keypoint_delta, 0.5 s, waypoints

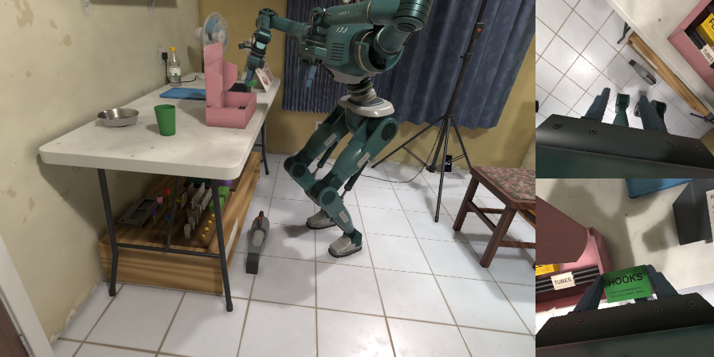R -81 292 1536, -31 95 4, 13 0 99, 72. L 137 214 1152, -20 98 -7, -37 -1 93, 50. Base. Camera 1153, 2 47 88, 100 -4 0

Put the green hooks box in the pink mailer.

R496508370469486511466487492 L500500499500500501500500501
